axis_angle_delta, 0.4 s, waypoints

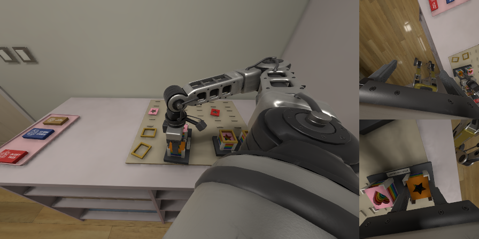R 294 -285 930, 0 0 -100, -53 85 0, 50. L 481 206 1340, 0 0 -100, 0 -100 0, 110. Base. Head -50 40. Camera 95 -65 1312, 49 -59 -64, -77 -64 0

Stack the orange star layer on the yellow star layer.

right position: 0.0 0.0 0.0; gripper: 6.5
base: 0.0 0.0 0.0
